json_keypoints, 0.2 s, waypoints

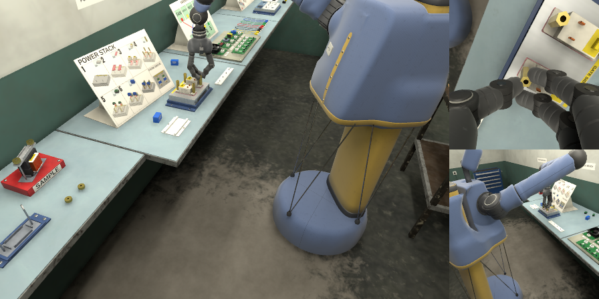R 700 -176 927, -1 1 -100, 100 -1 -1, 0, tips 0 -12 176, 15 13 178, -15 0 174. Base. Camera 751 1184 1579, -10 -77 -63, -99 11 3
{"arm": {"points": [701.5, -177.2, 1047.0, 690.4, -176.1, 927.1, 710.4, -176.3, 926.9], "thumb": [0.0, -12.0, 176.0], "index": [15.2, 13.3, 177.9], "middle": [-15.2, -0.3, 173.7]}, "base": [0.0, 0.0, 0.000]}

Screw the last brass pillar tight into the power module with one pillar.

{"arm": {"points": [702.6, -177.4, 1048.0, 691.9, -176.9, 928.1, 711.9, -176.6, 928.0], "thumb": [0.0, -5.0, 173.0], "index": [15.2, 6.3, 174.9], "middle": [-15.2, -1.8, 173.2]}}
